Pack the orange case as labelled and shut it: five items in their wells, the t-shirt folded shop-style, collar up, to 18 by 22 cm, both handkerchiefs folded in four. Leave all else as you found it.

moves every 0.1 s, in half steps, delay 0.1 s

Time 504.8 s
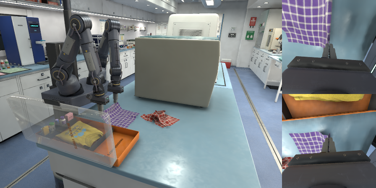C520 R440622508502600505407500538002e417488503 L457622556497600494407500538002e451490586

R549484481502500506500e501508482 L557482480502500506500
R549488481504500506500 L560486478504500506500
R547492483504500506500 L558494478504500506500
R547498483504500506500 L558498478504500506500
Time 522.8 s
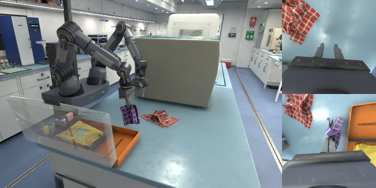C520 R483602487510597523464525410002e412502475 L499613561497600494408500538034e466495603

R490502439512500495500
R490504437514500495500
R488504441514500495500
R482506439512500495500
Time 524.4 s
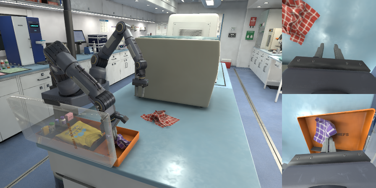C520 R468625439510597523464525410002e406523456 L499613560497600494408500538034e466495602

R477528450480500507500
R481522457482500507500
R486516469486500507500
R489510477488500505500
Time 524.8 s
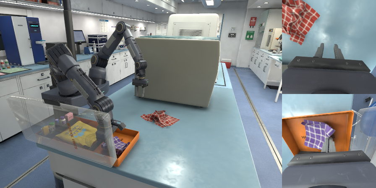C520 R464631428504599510463511408002e408525456 L499613560497600494408500538034e466494602

hold
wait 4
R500496502
hold
hold
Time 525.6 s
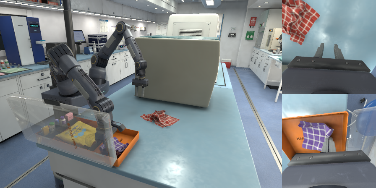C520 R463631427503600508463509408002e409525456 L499613560497600494408500538034e466495602

hold
R492502497496500502500
R486504493494502504500
R487504491492502503500
R488502493492500503500
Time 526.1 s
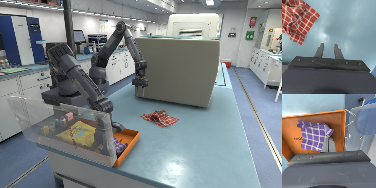C520 R461633426502600504462504408002e409524457 L499613560497600494408500538034e466495602

R492500495
hold
hold
R500498504498500500500
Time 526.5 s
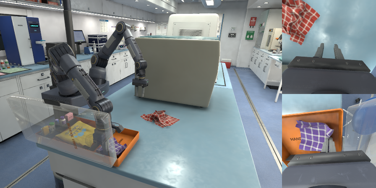C520 R460633425501600502462502408002e409524457 L499613560497600494408500538034e466495602

hold
hold
R498498502500500500518
hold
hold
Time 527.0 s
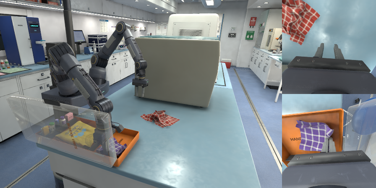C520 R460633425501600502462502407002e410523457 L499613561497600494408500538034e466495602

R498496502500500500520
R498494502
R500488502
R500478502
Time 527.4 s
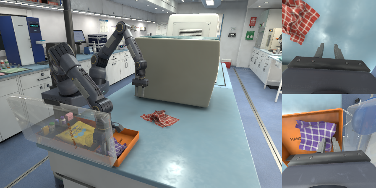C520 R460632425501600502462502408022e409523457 L499613560497600494408500538034e466495602

R500466502500500500504
R500456506
R501450510500500500504e487476509
R505446518e489472511
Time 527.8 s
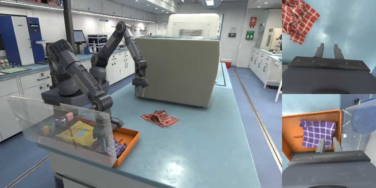C520 R461625425501600502462502407030e407518459 L499613560497600494408500538034e466495603

R508446525e493470516
R507464520
R501488510
hold
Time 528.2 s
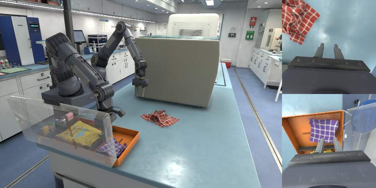C520 R462616429501600502462502408030e406513462 L499613561497600494408500538034e466495603

hold
R503496514500508500500 L496498504
R508492529500516500500 L494498506
R513488541500524500500 L491498507498502500500
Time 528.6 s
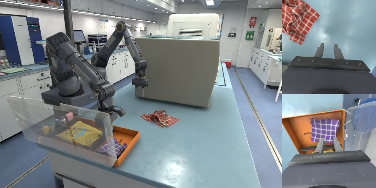C520 R463616432501600502457502410030e407512463 L499613561497600494408500538034e466494603

R517486549500530500500 L491498509
R520486555502534500500 L489500509498504500500
R520488557502534502500 L489500509
R518490555500534502500 L489498509498502502500
